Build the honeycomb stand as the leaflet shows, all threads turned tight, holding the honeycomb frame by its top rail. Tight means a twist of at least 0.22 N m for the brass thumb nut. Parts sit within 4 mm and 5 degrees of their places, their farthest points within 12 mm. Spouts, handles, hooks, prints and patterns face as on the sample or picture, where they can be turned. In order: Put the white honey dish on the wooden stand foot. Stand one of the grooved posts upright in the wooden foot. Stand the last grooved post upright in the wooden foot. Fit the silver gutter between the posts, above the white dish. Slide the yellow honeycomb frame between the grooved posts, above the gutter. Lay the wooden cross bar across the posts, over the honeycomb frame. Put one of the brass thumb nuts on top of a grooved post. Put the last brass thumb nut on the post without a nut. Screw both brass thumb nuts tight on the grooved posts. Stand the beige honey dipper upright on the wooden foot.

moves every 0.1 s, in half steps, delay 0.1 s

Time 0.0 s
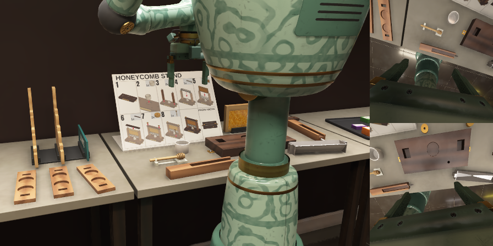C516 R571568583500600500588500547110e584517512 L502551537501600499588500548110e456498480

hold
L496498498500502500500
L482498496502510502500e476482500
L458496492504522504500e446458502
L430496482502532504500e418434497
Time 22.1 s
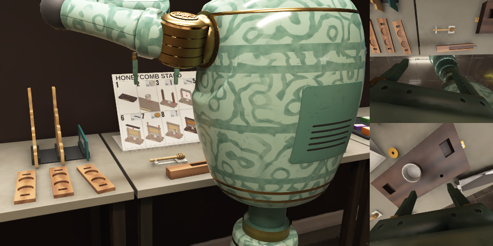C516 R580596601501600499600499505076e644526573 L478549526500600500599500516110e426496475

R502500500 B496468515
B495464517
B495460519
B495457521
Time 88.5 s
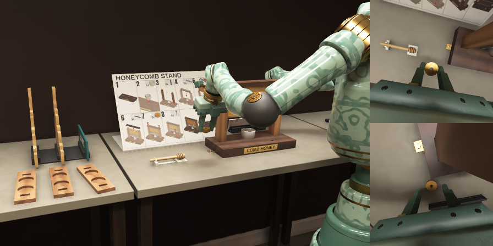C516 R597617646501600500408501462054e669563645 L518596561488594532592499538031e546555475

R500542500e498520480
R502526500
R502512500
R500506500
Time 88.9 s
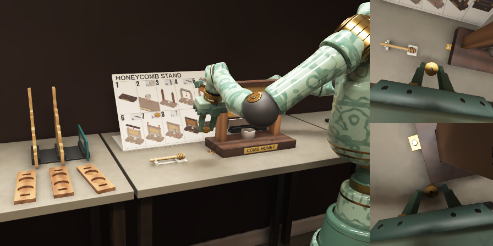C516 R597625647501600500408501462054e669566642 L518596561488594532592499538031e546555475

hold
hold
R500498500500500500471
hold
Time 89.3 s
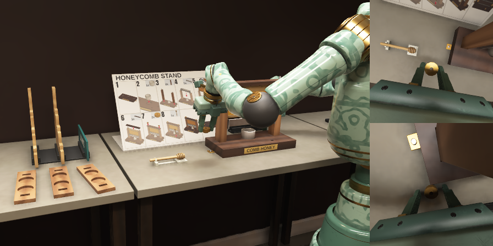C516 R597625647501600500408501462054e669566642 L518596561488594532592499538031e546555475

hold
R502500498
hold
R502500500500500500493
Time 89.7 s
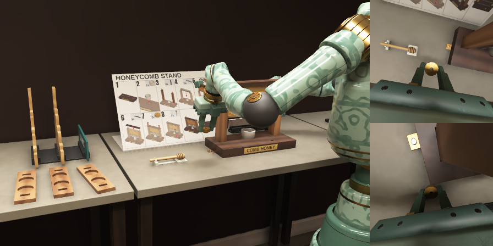C516 R597625647501600500408501462030e669566642 L518596561488594532592499538031e546555475

R500500500500500500504
hold
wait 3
R502482502500496500500
R504460506500490500500
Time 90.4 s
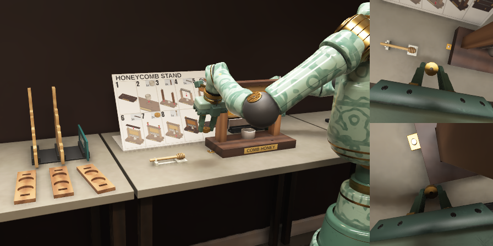C516 R597625646501600500408501462030e669566642 L518596561488594532592499538031e546555475

R514434522500470500500
R524414540500448500500
R532400550500432500500
R534390548500428498500
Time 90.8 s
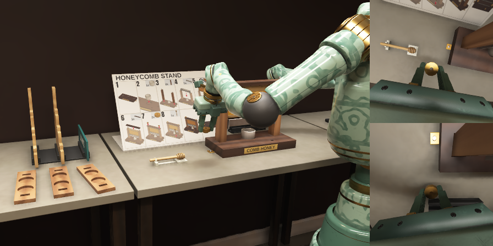C516 R602607654500600500426500433030e673558650 L518596561488594532592499538031e546555475

R530380530498436498500
R526374508498448500500
R520372482500462500500
R512372462500472498500
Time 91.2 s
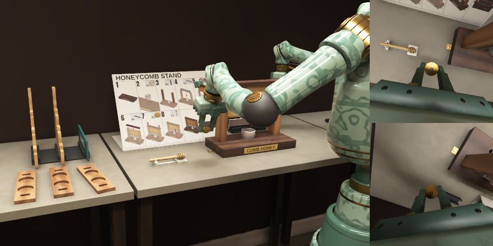C516 R607582656500600500457500410030e677543659 L518596561488594532592499538031e546555475

R502378446500470498500
R492386436498458498500
R484400430498442498500e454412516
R475414426498430500500e448410508
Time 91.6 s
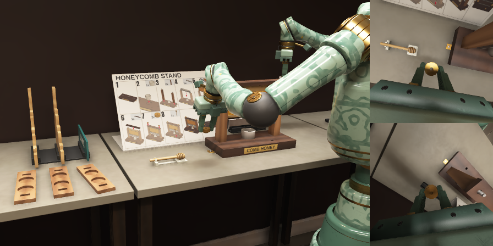C516 R606560645500600500480500402030e673530664 L518596561488594532592499538031e546555475

R472432428498422500500e448426500
R470446432498420500500e444444492
R468462436500422500500e442462486
R470474442500428500500e444472482
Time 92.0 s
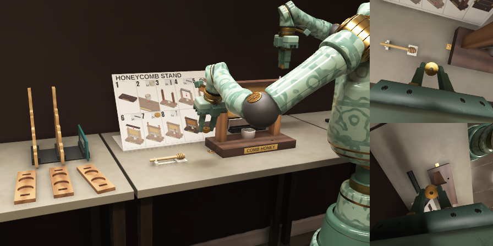C516 R599546629500600500542500409030e658513663 L518596561488594532592499538031e546555475

R478494458500448500500e464492488
R490512476498470500500
R496514490
R500506498
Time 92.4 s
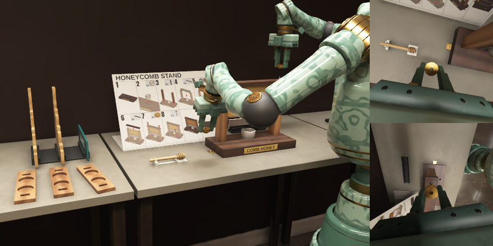C516 R595547623501600499565499424030e653513661 L518596561488594532592499538031e546555475

hold
hold
hold
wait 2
R502500500
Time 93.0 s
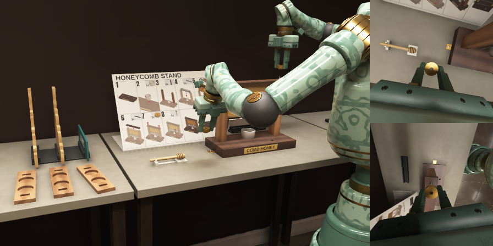C516 R595548623501600499564499424030e653513661 L518596561488594532592499538031e546555475

hold
R502498500500498500500
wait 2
R500500500
R500502500
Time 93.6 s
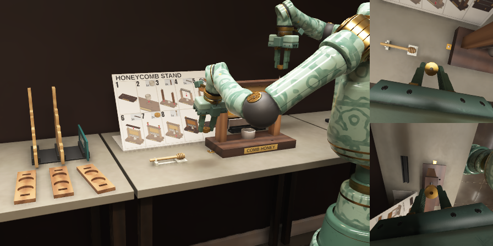C516 R595547623501600499565499424030e653513661 L518596561488594532592499538031e546555475

R502506500
R502508500
R502510500
R502508498
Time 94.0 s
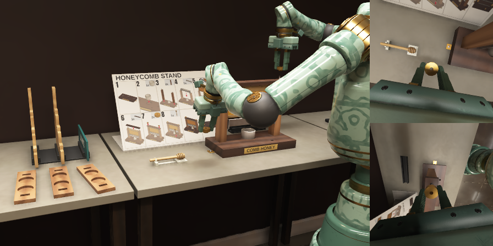C516 R596549623501600499565499424030e653515661 L518596561488594532592499538031e546555475

R500508498
R500510500
R502510500
R502508500
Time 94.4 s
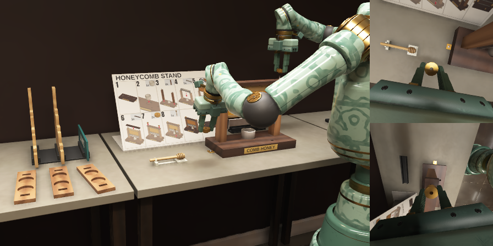C516 R596552623501600499565499424030e653517661 L518596561488594532592499538031e546555475

R500508500
R500510498
R502510498
R502510500
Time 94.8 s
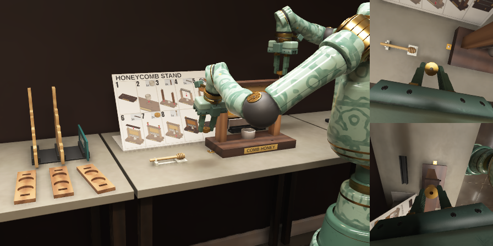C516 R596554623501600499565499424030e653519661 L518596561488594532592499538031e546555475

R500508500
R500508500
R502510500
R502510500
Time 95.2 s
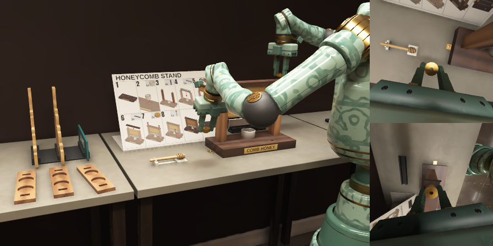C516 R596556623501600499565499424030e654520661 L518596561488594532592499538031e546555475

R500508500
R500506500
hold
R500498500
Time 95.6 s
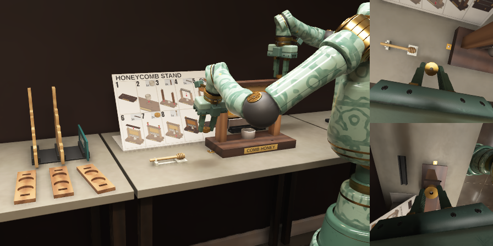C516 R595557623501600500565499424030e654521661 L518596561488594532592499538031e546555475

R502498500
hold
hold
hold
hold
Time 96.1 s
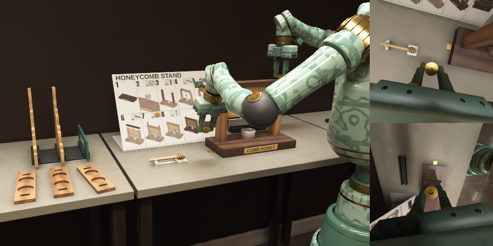C516 R596557623501600500565499424030e654521661 L518596561488594532592499538031e546555475

L502484504500494500500
L504464510500486500500
L506432518500472500500
L508406528500462500500
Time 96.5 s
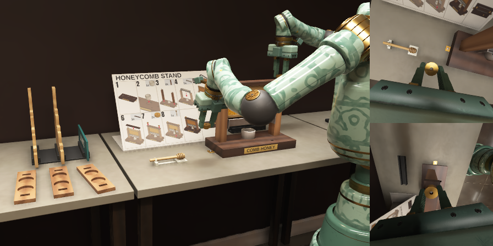C516 R596557623501600500565499424030e654521661 L518589563485594530588499548031e544552477

L510390538500458500500
L514384546500458500500
L522386554500460500500
L528396564500462500500
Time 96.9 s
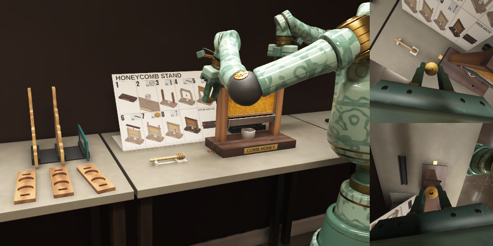C516 R596557623501600500565499424030e654521661 L521565572476594524569499572031e536539492

L537410576500460500500
L545422586500458500500
L547436586502458500500e511420610
L545452580502458500500e523432600
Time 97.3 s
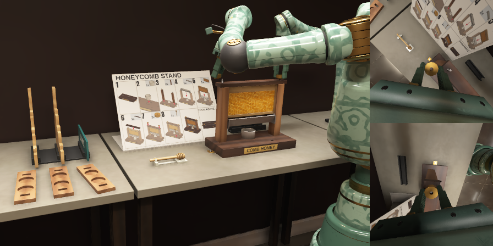C516 R596557623501600499565499424030e654521661 L530548590470594514545501589031e534520514

L530478554502464500500
L516500526502474500500
L506508506
L502504500
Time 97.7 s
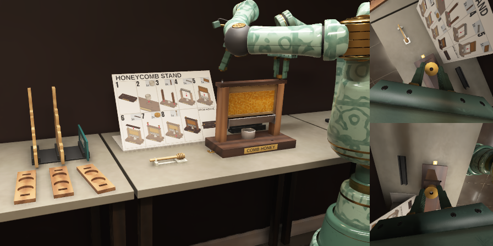C516 R596557623501600499565499424030e654521661 L534547597468594509527500596031e538514524

hold
hold
hold
L500500500500498500500
L502504500
